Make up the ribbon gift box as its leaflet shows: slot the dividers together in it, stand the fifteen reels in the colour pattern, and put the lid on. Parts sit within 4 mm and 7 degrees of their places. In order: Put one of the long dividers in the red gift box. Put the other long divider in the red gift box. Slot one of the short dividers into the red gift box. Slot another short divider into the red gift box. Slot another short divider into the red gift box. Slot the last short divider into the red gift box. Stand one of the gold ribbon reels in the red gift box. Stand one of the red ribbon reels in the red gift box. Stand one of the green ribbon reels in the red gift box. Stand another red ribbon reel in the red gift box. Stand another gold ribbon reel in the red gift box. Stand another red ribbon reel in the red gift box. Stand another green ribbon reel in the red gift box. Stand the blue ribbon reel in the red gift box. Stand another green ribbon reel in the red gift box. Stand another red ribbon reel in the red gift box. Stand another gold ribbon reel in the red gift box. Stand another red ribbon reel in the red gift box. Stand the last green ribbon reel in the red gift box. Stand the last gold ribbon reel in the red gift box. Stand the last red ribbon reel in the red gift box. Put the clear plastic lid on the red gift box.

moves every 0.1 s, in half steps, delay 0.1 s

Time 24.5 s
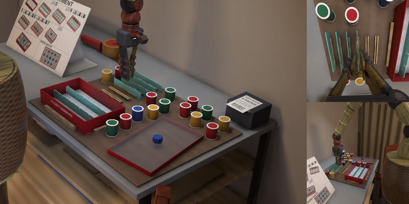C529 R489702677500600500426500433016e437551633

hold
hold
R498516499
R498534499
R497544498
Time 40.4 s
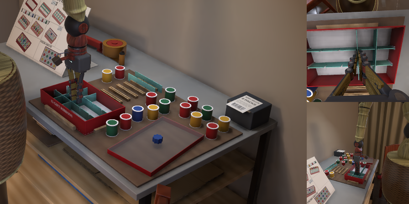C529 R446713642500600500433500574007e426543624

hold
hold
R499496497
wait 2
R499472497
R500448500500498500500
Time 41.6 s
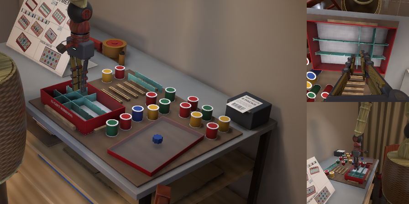C529 R450701645501600501423500563016e421534620

R547496539500462500500
R546498536500464500500
R546498536500464500500
R546498536500464500500
R545498538501464498500
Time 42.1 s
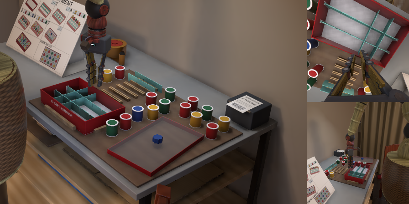C529 R463700656500600500406500533016e426538624

R545500538503464499500
R547498539503464499500
R548498537501464498500
R546498536501462498500
R545498538500462500500
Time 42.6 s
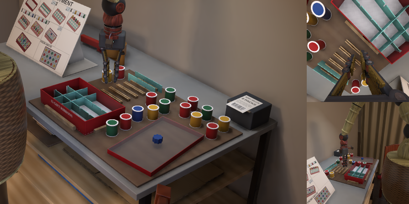C529 R476701666500600500400500500016e431544629

R545498538500464500500
R547498539501464498500
R545498538501464498500
R545498538501464498500
R545498538503464499500
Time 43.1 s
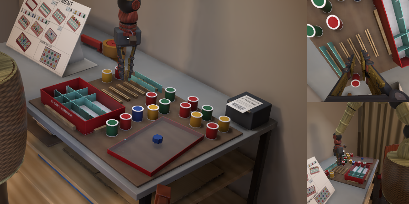C529 R488701677500600500406500466016e437551633

R547498539503464499500
R546498536501464498500
R540498530501468498500
R528498523501476498500
R515496514501488498500
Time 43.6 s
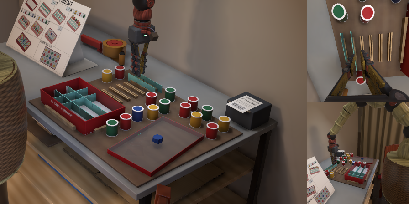C529 R500702687500600500422500437016e442559638

hold
hold
hold
R499516497
R499536497
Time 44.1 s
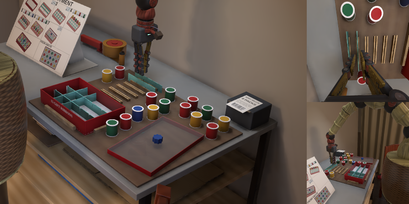C529 R502702689500600500426500433016e443561638

R497544498
R498538499500500500484
R498528499
R499520497
hold
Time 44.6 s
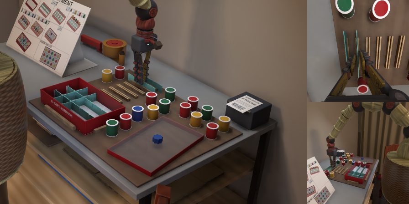C529 R503712689500600500426500433016e445568640

R497500498
R498496499
hold
hold
hold
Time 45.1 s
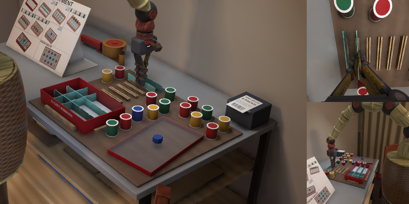C529 R503713689500600500426500433001e446569641

R498466499
R497436498
R493416492500508500500
R483424481500518500500
R472446465500528500500
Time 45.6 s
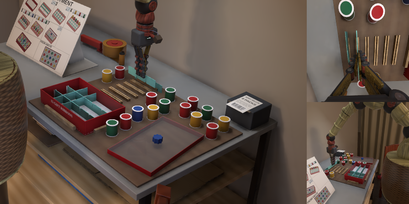C529 R502703688500600500424501435001e443561638

R458474450499536502500
R451492441499538502500
R450496439499538502500
R448498438499540502500
R447498439500540500500
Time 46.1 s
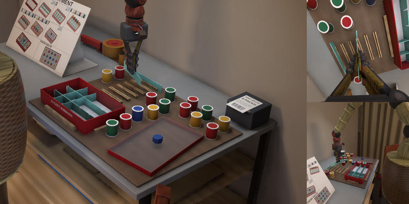C529 R492696675501600501408501462001e436548631

R447500439499538502500
R448498438499538502500
R448500438499538502500
R449500440500538500500
R449500440499540502500
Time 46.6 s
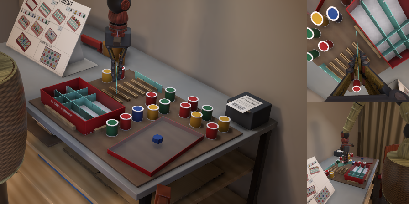C529 R478697659500600501400500497001e431540623

R448498438499540502500
R450498439499538502500
R448500438499538502500
R447500439498538499500
R449500440498538499500
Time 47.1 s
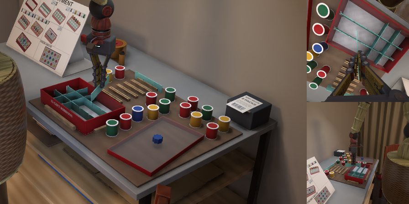C529 R465697643500600501406500533001e426534616

R459498451500532500500
R468498463499524502500
R483498478499512502500
hold
hold
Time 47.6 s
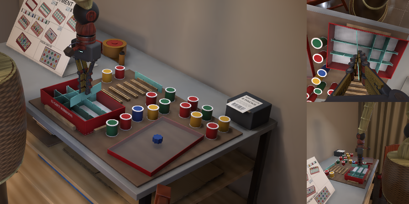C529 R455698632500600501417500556001e423531610

hold
R498510499500500500500
R498522499500504500500
R498522499500514500500
R498512499500526500500
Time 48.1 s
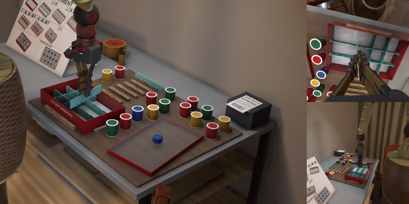C529 R455700632500600501418500557001e424533612

R498506499500532500500
R499506497500530500500
R499510497500518500500
R498514499
R498522499
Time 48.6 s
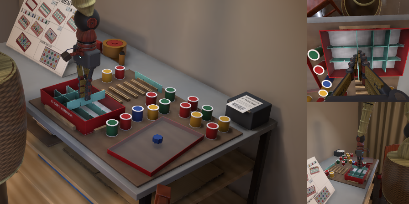C529 R456704632500600500433500574001e427536613

R498526499
R498528499
R498526499501502498510
R498520499
R498512499500500500500
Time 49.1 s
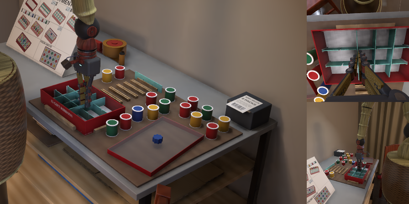C529 R456711632500600500433500574001e431542616

R498504499
hold
hold
hold
hold
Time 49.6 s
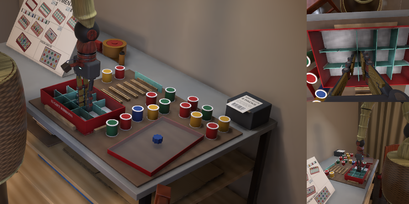C529 R455713632500600500433500574016e432544616

hold
R498472499
R500446500500498500500
R508436509501486498500
R517444519500474500500
R530464536499466502500
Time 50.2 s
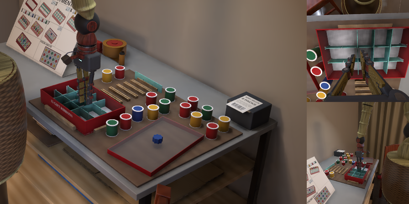C529 R456705633500600501430500572016e427537614

R542482547499464502500
R546494552500464500500
R546498552500464500500
R542498550501462498500
R542498550501462498500
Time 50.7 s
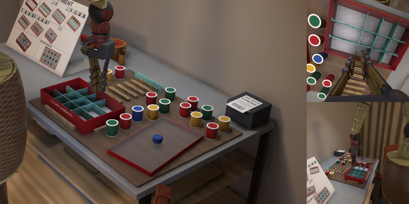C529 R467700645500600500411500546016e428537618

R541498552501464498500
R545498554503464499500
R544498551502464501500
R544498551500464500500
R544498551501464498500
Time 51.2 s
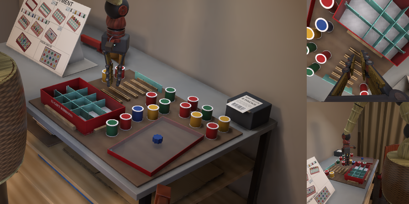C529 R479701659500600500401500513016e433543625

R544498551501464498500
R542498550503462499500
R544498551503462499500
R544498551501464498500
R544498551501464498500
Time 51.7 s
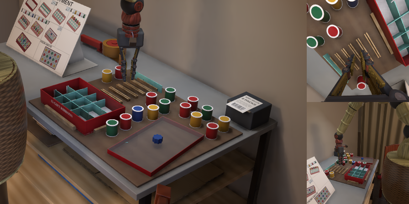C529 R491701673500600500402500478016e438551631

R541498552501464498500
R543498553501464498500
R544498551503464499500
R542498550503464499500
R536498542501470498500
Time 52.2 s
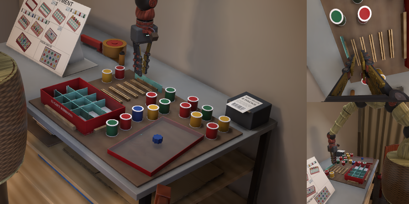C529 R503701688500600500415500447016e443561638

R526498531501478498500
R513496514501488498500
hold
R498494499
hold
